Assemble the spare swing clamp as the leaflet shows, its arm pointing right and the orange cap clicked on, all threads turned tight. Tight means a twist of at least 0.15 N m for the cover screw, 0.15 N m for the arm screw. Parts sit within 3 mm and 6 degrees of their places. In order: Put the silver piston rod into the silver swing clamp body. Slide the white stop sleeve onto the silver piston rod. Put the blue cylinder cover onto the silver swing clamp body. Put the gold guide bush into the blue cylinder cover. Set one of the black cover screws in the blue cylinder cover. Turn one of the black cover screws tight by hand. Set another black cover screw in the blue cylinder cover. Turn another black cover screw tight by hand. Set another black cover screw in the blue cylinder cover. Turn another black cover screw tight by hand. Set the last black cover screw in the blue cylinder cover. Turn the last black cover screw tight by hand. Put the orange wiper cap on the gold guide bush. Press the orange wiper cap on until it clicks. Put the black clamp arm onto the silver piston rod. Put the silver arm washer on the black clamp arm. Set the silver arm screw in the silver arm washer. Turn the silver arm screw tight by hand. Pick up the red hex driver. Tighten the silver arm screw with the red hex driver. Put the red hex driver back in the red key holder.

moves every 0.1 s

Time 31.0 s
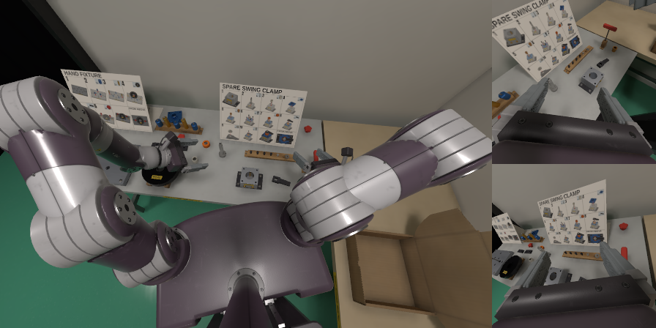C563 R561647338468542585594522524094e569555284 L461650340567562541540516410094e431548296

R500499499 L500499499500500500466
L497501499499499500500
L493503498497497501500
L485507497495495502500
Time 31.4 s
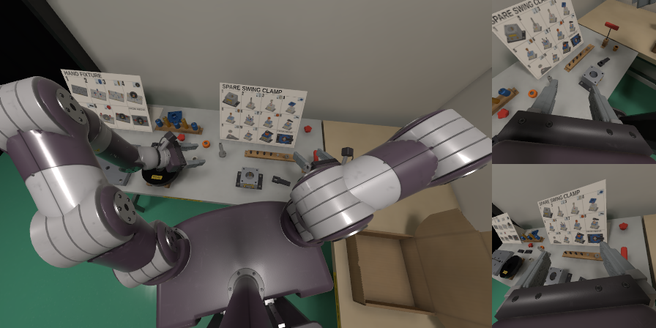C563 R561647338468543585594522524094e569555284 L460650340566563541542514410060e430548296

L478511496492492502500
L470515496489489503500
L462519495487485504500
L457521494486483505500
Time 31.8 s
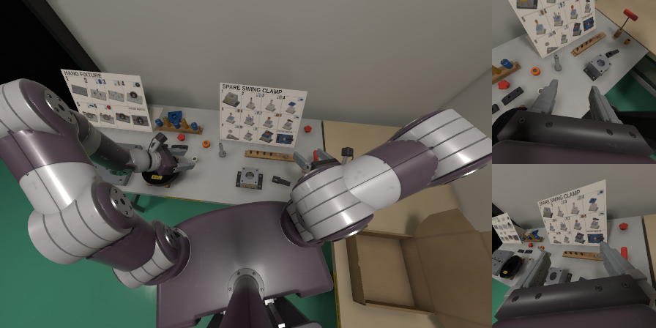C563 R561647338468543585594522524094e569555284 L446658338555573541558502418060e425549295

L454522494486481506500
L454522494487480506500
L454522493488479506500
L453522493489479506500
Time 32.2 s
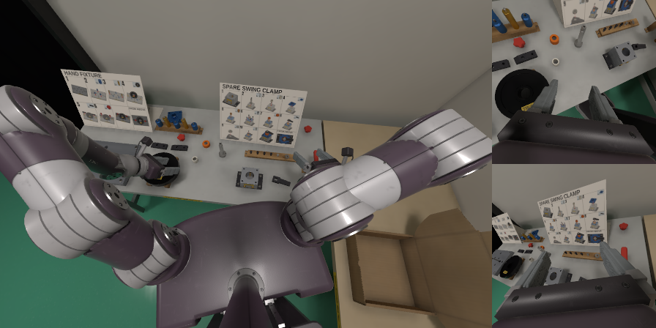C563 R561647338468543585594522525094e569555284 L427667336538583540579494438060e419552295

L453522493490478507500
L453522493491478507500
L454521493492478507500
L459518494494480506500
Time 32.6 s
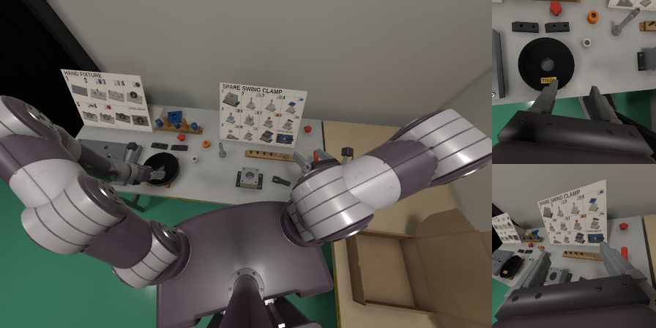C563 R561647338468543585594522524094e570555284 L408676333518591538594496466060e412557296

L466514495495483505500
L475511496497487504500
L482507497498491504500
L490503498499495503500
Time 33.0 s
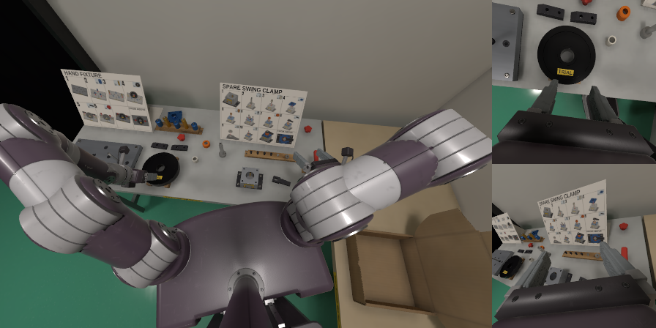C563 R561647338468543585594522524094e570555284 L398681332508593537598499482060e409561296

L496500499
hold
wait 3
R500500500
R501503502498499500500
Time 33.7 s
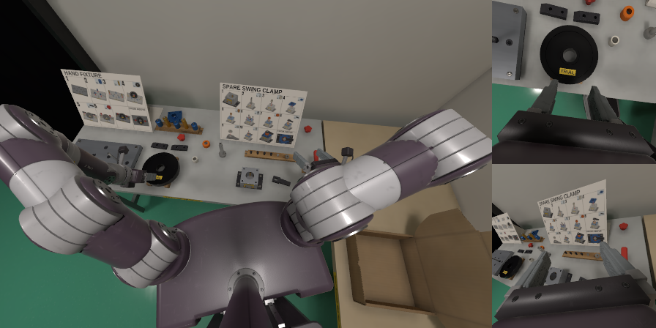C563 R561647338468543585594522524094e570555284 L397681332506593537598500483060e409561295

R503507505496499499500
R504512508494498498500
R505516512491497498500
R505519517489497497500
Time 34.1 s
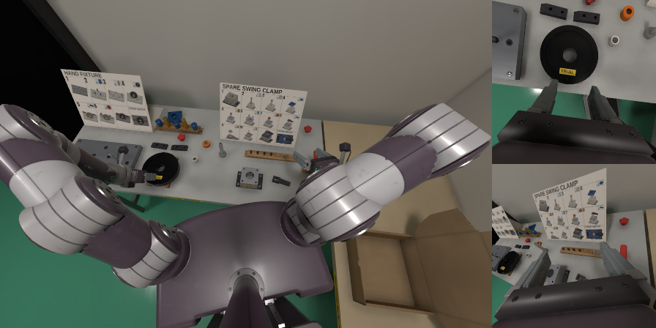C563 R562652342466550579594523526094e570556289 L397681332506593537598500483060e409561295

R505522523487498496500
R503524529486498495500
R500525535485499493500
R494524541486500492500e486504537
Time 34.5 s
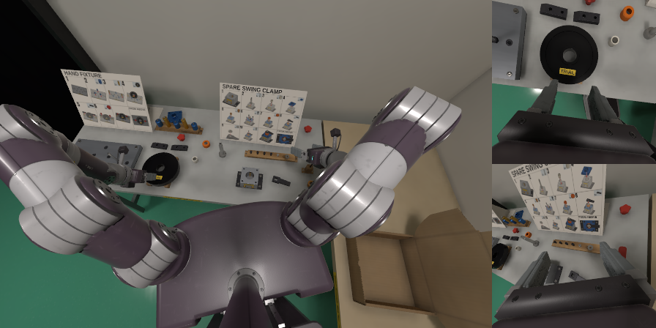C563 R563662354467567567594522524094e568558300 L397681332506593537598500483060e409561295

R486522546486501492500
R476520549487502491500
R465518550489503491500
R453515547491504491500
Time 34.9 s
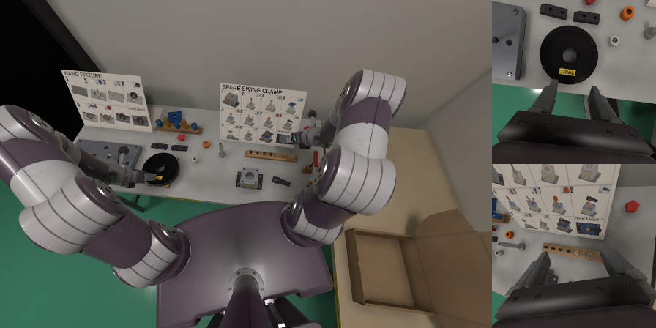C563 R554672375477582553597516519094e558562317 L397681332506593537599500483060e409561295

R442512541492505492500
R431510534494505493500
R423509525495505494500
R419508514496505495500
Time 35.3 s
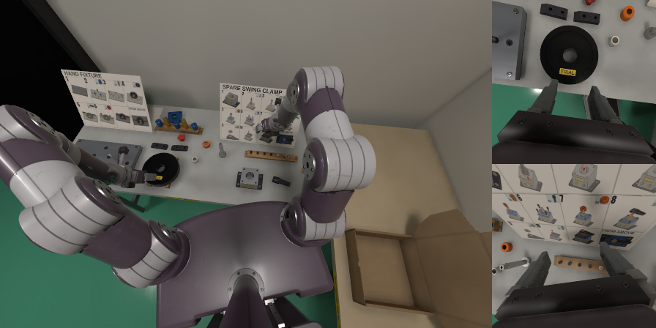C563 R526678391489589545599507510094e537568328 L398681332506593537599500483060e409561295

R419506503497505496500
R420505493497505497500
R427505484497505497500
R435505479498504498500
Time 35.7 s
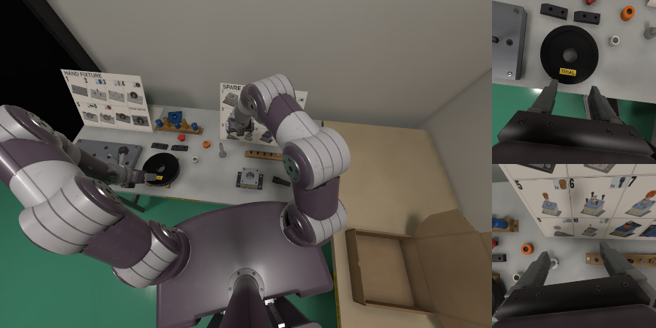C563 R493681390497592540600502502094e515574327 L398681332506593537599500483060e409561295

R445504477498503499500
R457503478498502499500
R469502482
R480501487499501500500
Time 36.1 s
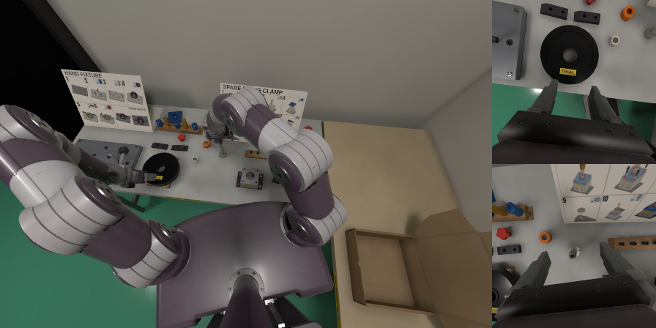C563 R474683382501593538600499499094e502578323 L398681332506593537598500483060e410561295

R491500493
hold
hold
hold
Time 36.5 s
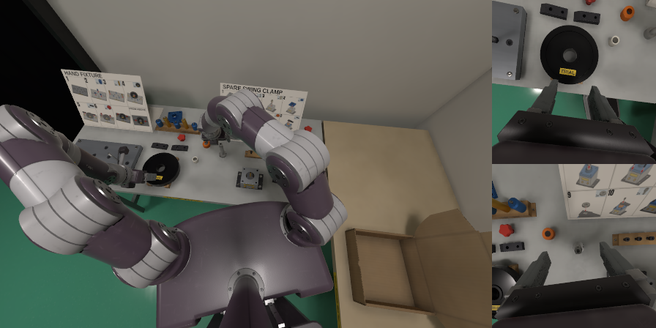C563 R471683380501593537600500498094e501578322 L398681332506593537598500483060e409561295

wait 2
R502498498
hold
R502499499
hold
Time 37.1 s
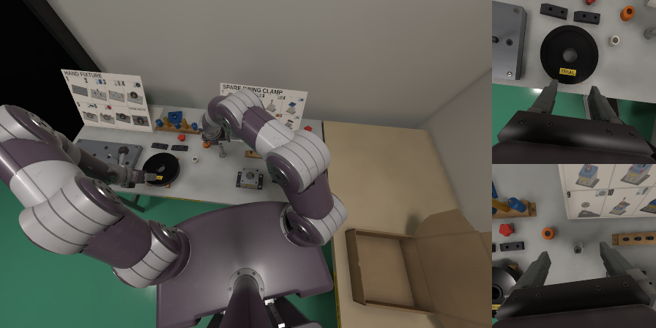C563 R471683380501593537600500498094e501578322 L398681332507593537598500483060e409561295

hold
R503503500500500501460
R504509501501501501460
R505514502501502500460
R504517502501502500474
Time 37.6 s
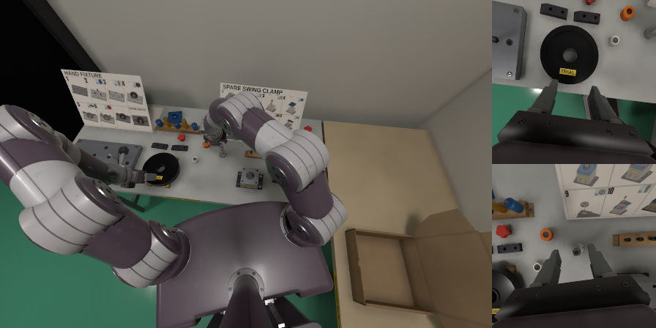C563 R472686381501593538600500497053e501581323 L398681332506593537598500483060e409561295

R504517500
R502515499
R501509499
R501505499
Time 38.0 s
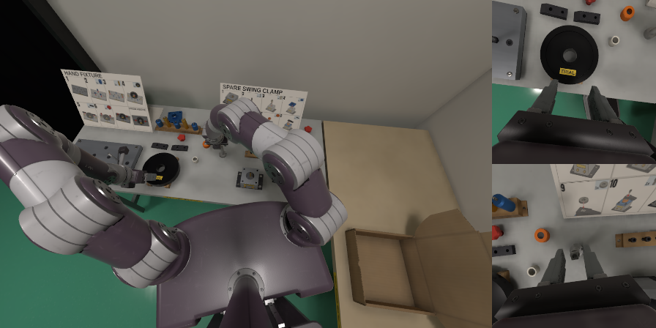C563 R473693381502592538600500496036e500586324 L398681332506593537598500483060e409561295

hold
hold
R502499499500500501464
hold
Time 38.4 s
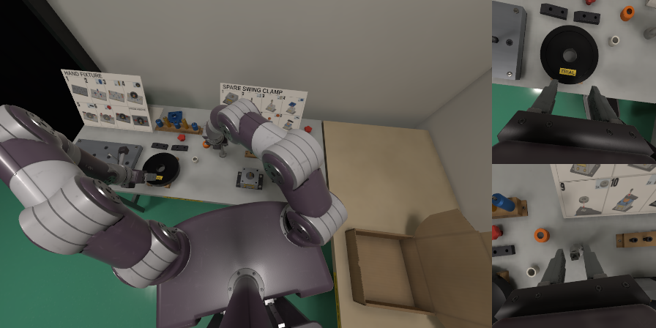C563 R473693381501592538600500496036e500586324 L398681332507593537598500483060e409561295

hold
hold
R501498499
R500493499
R500486499
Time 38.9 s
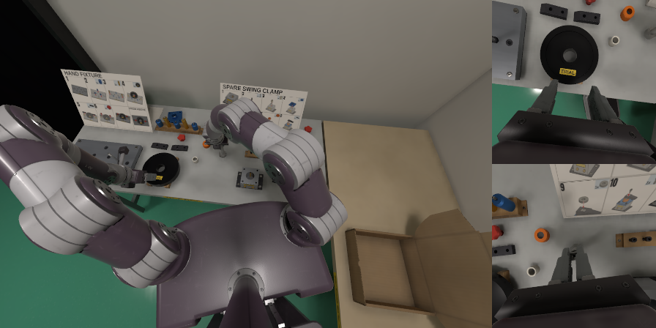C563 R473692381501592538600501496013e500586324 L398681332507593537598500483060e409561295

R501482500
R502483499
R501488499
hold
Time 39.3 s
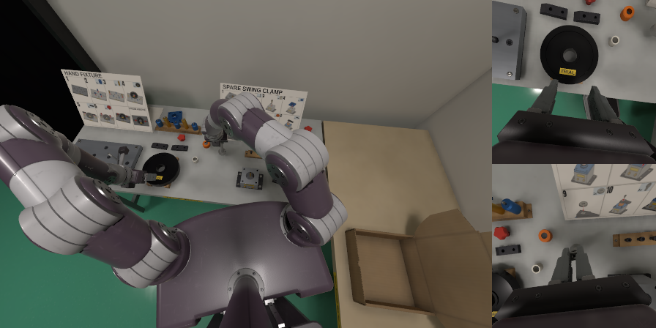C563 R473687381501592538600501496014e501581323 L398681332507593537598500483060e409561295

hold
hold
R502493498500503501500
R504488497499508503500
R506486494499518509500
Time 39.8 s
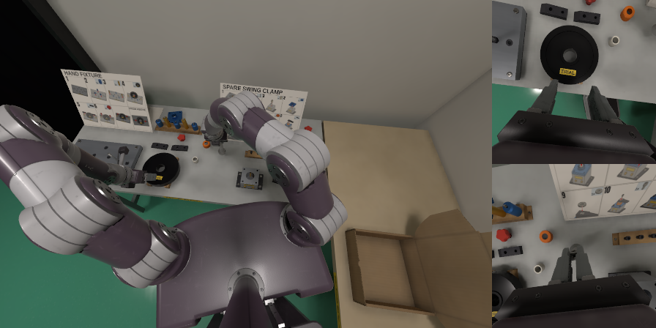C563 R473685380501593537600503491014e502579323 L398681332507593537598500483060e410561295

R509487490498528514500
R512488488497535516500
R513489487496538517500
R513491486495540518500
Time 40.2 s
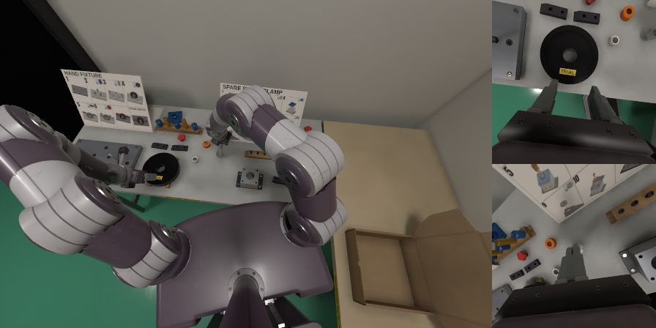C563 R477680376496594535581523447000e507573320 L398681332507593537598500483060e409561295

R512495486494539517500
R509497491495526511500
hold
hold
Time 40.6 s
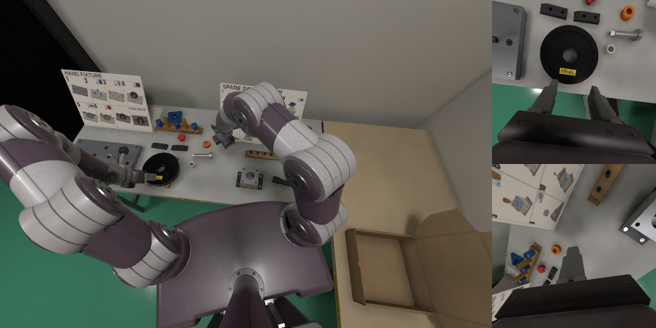C563 R480679373493595532552531420000e510571318 L398681332507593537598500483060e409561295

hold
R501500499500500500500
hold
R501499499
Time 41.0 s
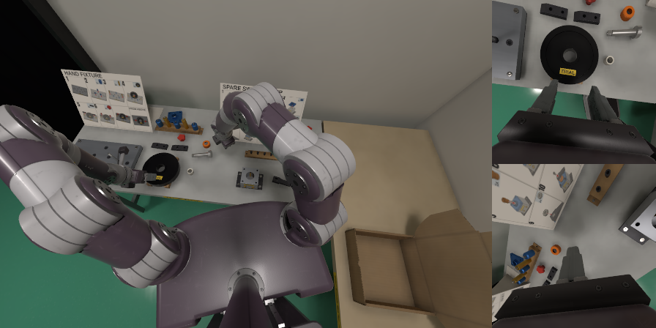C563 R480679373493595532552530420000e510571318 L398681332507593537598500483060e409561295

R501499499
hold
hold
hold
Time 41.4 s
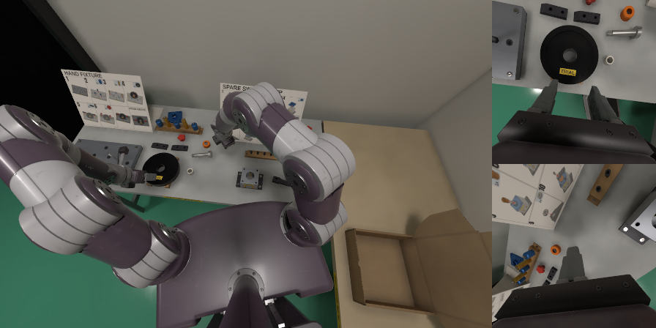C563 R480679373493595532552530420000e510571318 L398681332507593537598500483060e409561295

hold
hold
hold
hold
